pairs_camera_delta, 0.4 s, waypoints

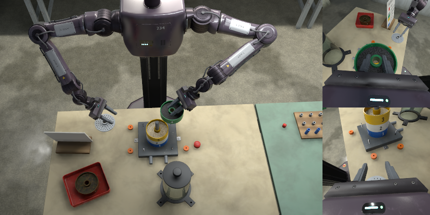R -260 54 1803, 74 52 43, -26 81 -52, 50. L 51 13 1647, -72 57 40, -35 -79 50, 31. Base. Camera 1643, 0 -54 -84

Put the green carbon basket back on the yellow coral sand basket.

R: position x=-81 y=-8 z=+40 rotation rx=+0.1 ry=+0.0 rz=+0.0 | L: position x=-69 y=+29 z=-12 grip=-31 | base forward=+0 left=+0 turn_left=+0.0
